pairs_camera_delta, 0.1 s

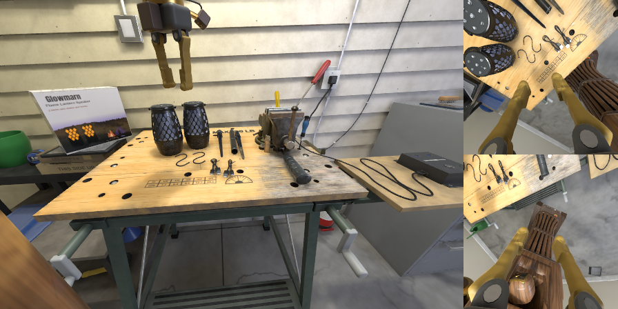R 167 -149 120, -15 86 49, 83 38 -41, 45. L -122 -163 345, 0 85 53, 85 28 -45, 40. Camera 252, -1 -89 -46

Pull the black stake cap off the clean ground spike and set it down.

R: position x=+5 y=-4 z=+30 rotation rx=+3.4 ry=-9.7 rz=+4.5 | L: position x=+33 y=-16 z=+59 rotation rx=+5.8 ry=-6.7 rz=-3.4
